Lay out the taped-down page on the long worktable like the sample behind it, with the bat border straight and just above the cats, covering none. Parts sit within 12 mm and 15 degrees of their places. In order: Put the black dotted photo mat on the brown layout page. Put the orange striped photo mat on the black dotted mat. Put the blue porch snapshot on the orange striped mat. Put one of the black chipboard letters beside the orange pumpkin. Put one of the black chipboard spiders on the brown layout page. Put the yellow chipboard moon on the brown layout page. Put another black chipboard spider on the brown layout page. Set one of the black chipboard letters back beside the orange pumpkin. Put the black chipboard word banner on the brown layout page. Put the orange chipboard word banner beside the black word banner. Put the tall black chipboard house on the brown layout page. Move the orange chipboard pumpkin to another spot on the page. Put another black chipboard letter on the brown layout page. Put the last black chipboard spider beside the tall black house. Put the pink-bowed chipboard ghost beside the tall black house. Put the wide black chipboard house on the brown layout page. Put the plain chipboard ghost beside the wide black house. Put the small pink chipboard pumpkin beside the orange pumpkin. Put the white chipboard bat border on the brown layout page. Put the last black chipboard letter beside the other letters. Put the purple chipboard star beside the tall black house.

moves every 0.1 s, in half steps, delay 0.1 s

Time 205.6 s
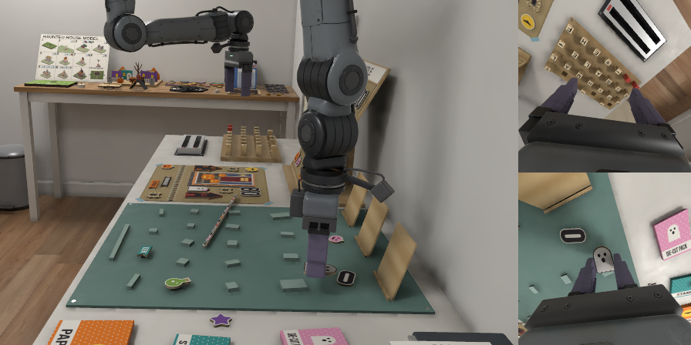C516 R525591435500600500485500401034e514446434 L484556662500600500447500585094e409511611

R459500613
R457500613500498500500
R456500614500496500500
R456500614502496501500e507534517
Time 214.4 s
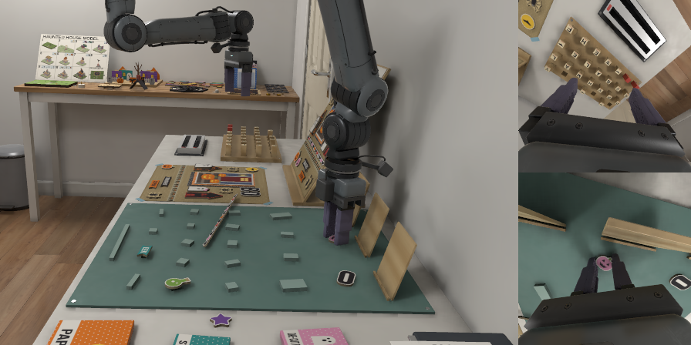C516 R542600483500600500543500410028e521466449 L484556662500600500447500585094e409511611

R500484500
R501472498
R501464498
R500470500
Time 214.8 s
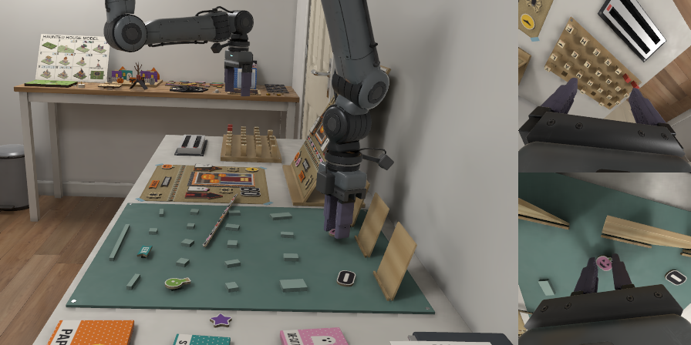C516 R542595482500600500543500410028e522463448 L484556662500600500447500585094e409511611

R501486503
hold
R500500500
hold
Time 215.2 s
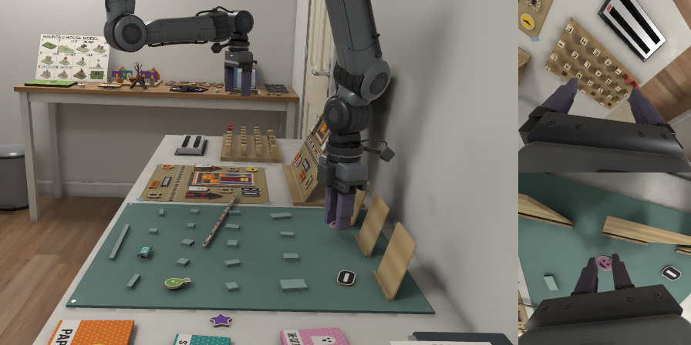C516 R542592483500600500543500410028e522460446 L484556662500600500447500585094e409511611

R494498504
R486492515500498500500
R468490533500494500500
R449492553500492500500
R429496570500490500500
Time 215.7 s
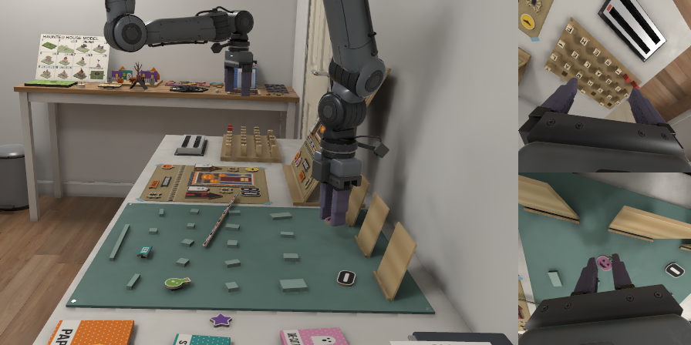C516 R538591486500600500545500411028e522460446 L484556662500600500447500585094e409511611

R420500578500488500500
R418502582500486500500
R418500582500486500500
R418500582500486500500
